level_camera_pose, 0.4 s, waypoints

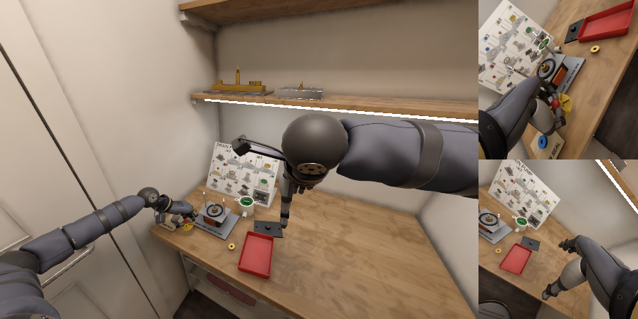R 115 271 283, 0 100 0, 38 0 93, 96, tips 15 -12 123, 21 106 124, 4 106 125, -13 107 122, -28 104 102. L -230 586 482, 0 100 0, -84 0 -54, 7, tips 17 -31 107, 18 -61 109, 7 -45 63, -11 -43 56, -22 -42 51. Base. Camera 653, 0 48 88, 100 0 0
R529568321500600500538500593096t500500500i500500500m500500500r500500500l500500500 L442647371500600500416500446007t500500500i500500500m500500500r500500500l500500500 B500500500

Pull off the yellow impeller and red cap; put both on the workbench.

L442659370500600500416500446000t500497498i501505498m500501502r500501502l501501501
